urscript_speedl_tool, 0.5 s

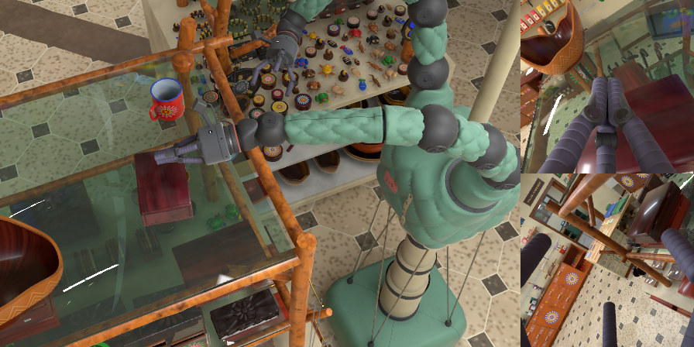R 24 1331 1224, -27 7 -96, -90 33 27, 102. L -218 1127 828, -97 13 -21, -21 0 98, 2. Camera 2811, 0 82 57, 100 0 0

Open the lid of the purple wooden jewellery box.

speedl(in_tool([0.000, 0.000, 0.000, 0.00, 0.00, 0.00]), a=5) # right
rq_move(0) # right
speedl(in_tool([-0.153, -0.001, -0.100, 0.07, -0.37, -0.02]), a=5) # left
rq_move(254) # left
